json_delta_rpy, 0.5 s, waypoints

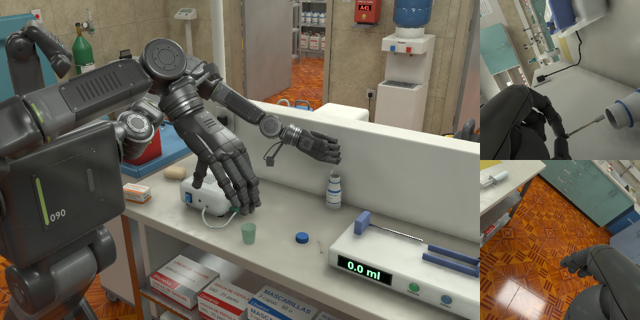R 472 38 393, 0 0 -100, 100 0 0, 96, tips 15 -12 123, 21 106 124, 4 106 125, -13 107 122, -28 104 102. L 365 710 175, 47 80 -38, -86 51 1, 0, tips 18 -37 106, 20 -52 108, 6 -44 63, -10 -42 57, -22 -42 52. Camera 893 -465 750, -55 72 -42, 80 60 -3

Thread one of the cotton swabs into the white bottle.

{"right": {"position": {"x": -0.1, "y": 0.1, "z": 0.0}}, "left": {"position": {"x": 0.8, "y": 1.5, "z": 0.1}, "rotation": {"roll": 0.4, "pitch": -0.8, "yaw": 0.9}, "grip": 0.01, "thumb": {"thumb_x": 0.3, "thumb_y": -4.0, "thumb_z": -1.9}, "index": {"index_x": 0.3, "index_y": 4.5, "index_z": -2.9}, "middle": {"middle_x": 0.0, "middle_y": 0.0, "middle_z": -0.1}, "ring": {"ring_x": -0.1, "ring_y": 0.0, "ring_z": 0.3}, "little": {"little_x": 0.4, "little_y": 0.0, "little_z": 0.0}}}
